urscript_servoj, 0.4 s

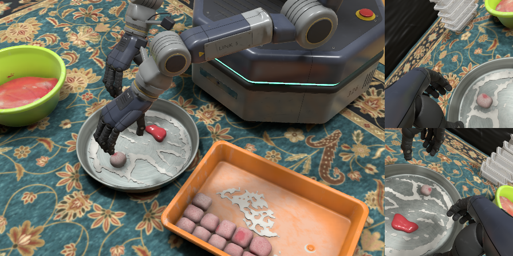R joints 65 42 -125 87 3 -38 75, 429 -125 111, -2 20 -98, 100 3 -2, 70, tips 15 4 125, 21 89 125, 4 89 125, -13 90 122, -28 91 108. L joints -18 24 -4 61 -1 -48 4, 560 16 145, 0 0 -100, -95 33 1, 58, tips 15 -10 125, 21 -83 126, 4 -84 125, -12 -84 122, -28 -86 109. Torso joints 15. Camera 885 601 897, -45 -50 -74, -74 67 0
servoj([1.1403, 0.7289, -2.1815, 1.5215, 0.0568, -0.6574, 1.3024]) # right
rq_move(68) # right
set_thumb([0.015, 0.004, 0.125]) # right
set_index([0.021, 0.089, 0.125]) # right
set_middle([0.004, 0.089, 0.125]) # right
set_ring([-0.013, 0.090, 0.122]) # right
set_little([-0.028, 0.091, 0.108]) # right
servoj([-0.3188, 0.4180, -0.0686, 1.0707, -0.0117, -0.8464, 0.0630]) # left
rq_move(101) # left
set_thumb([0.015, -0.010, 0.125]) # left
set_index([0.021, -0.083, 0.126]) # left
set_middle([0.004, -0.084, 0.125]) # left
set_ring([-0.012, -0.084, 0.122]) # left
set_little([-0.028, -0.086, 0.109]) # left
set_torso([0.015])

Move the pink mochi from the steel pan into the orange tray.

servoj([1.1700, 0.7599, -2.1985, 1.5155, 0.0641, -0.5905, 1.2867]) # right
rq_move(69) # right
set_thumb([0.016, 0.004, 0.125]) # right
set_index([0.022, 0.090, 0.126]) # right
set_little([-0.027, 0.092, 0.108]) # right
servoj([-0.4023, 0.5411, -0.0888, 0.6886, -0.0601, -0.5839, 0.1673]) # left
